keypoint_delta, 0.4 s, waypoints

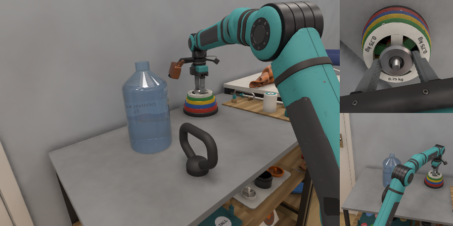R 131 275 1043, 0 100 1, 24 1 -97, 58. Base. Camera 394, -3 35 94, 100 7 0

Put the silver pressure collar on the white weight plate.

R501502500493501519504501480 B500500500
